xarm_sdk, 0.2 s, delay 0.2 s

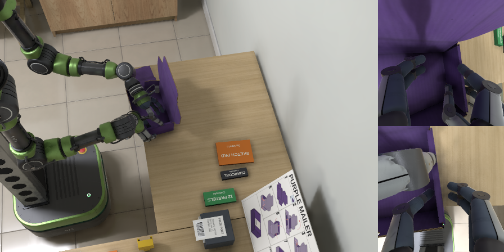R 512 -136 823, 47 -3 -88, 1 -100 4, 26, tips 0 -22 146, 12 21 147, -12 21 147. L 566 -83 842, 51 -41 -76, -14 -91 39, 63, tips 0 42 145, 12 -38 147, -12 -39 147. Base. Camera 432 -985 2434, 13 46 -88, 97 -24 2
right.set_servo_cartesian([512.3, -136.0, 822.7, 177.2, -28.2, 2.1])
right.set_gripper_position(176)
right.move_thumb(0.0, -22.3, 145.9)
right.move_index(11.5, 20.8, 146.7)
right.move_middle(-11.5, 21.0, 146.9)
left.set_servo_cartesian([566.1, -83.5, 842.4, 152.6, -31.1, 6.3])
left.set_gripper_position(426)
left.move_thumb(0.0, 42.1, 144.6)
left.move_index(11.5, -38.0, 146.9)
left.move_middle(-11.5, -38.5, 146.5)
base.move(0.0, 0.0, 0.0)

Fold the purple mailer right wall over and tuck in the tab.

right.set_servo_cartesian([516.3, -151.6, 867.9, 180.2, -23.9, 2.8])
right.move_thumb(0.0, -22.2, 146.1)
right.move_index(11.5, 20.5, 146.5)
right.move_middle(-11.5, 20.9, 147.0)
left.set_servo_cartesian([563.9, -80.5, 813.2, 158.6, -30.3, 3.4])
left.set_gripper_position(329)
left.move_thumb(0.0, 14.0, 142.6)
left.move_index(11.5, -38.3, 147.0)
left.move_middle(-11.5, -38.8, 146.4)
